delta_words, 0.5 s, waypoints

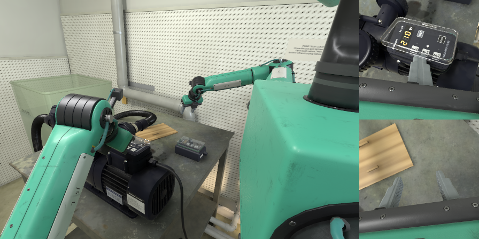R 63 362 996, -21 85 48, 91 -1 41, 60. L -157 280 449, 5 73 68, 92 23 -32, 0. Base. Camera 534, 2 39 92, 100 -5 0

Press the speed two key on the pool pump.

R down 1 away 1 L left 6 down 16 near 11 tipaway 0 open 1 B500500500
